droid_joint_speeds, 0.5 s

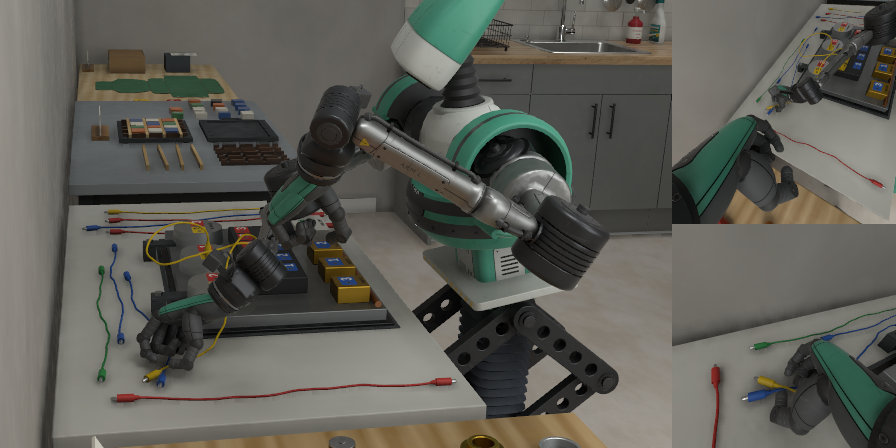R joints 78 -10 -88 64 20 -82 134, 595 176 8, 36 38 -85, 73 -69 0, 12, tips 17 28 107, 17 66 107, 6 44 74, -10 40 67, -21 39 60. L joints 64 82 -26 98 116 -103 -8, 397 369 258, -42 -13 -90, -73 64 25, 11, tips 17 -28 107, 18 -66 108, 6 -43 74, -10 -40 66, -21 -39 59. Torso joints 196. Base. Camera 705 1623 680, -24 -93 -29, -97 24 4

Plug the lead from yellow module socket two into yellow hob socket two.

[-0.03, -0.02, -0.02, -0.05, -0.03, 0.04, 0.01, 0.88, 0.000, 0.000, 0.000, 0.000, 0.000, 0.000, 0.000, 0.000, 0.000, 0.000, 0.000, 0.000, 0.000, 0.000, 0.000, 0.00, 0.00, 0.00, 0.00, 0.00, 0.00, 0.00, 0.88, 0.000, 0.000, 0.000, 0.000, 0.000, 0.000, 0.000, 0.000, 0.000, 0.000, 0.000, 0.000, 0.000, 0.000, 0.000, 0.000, 0.000, 0.000, 0.000]
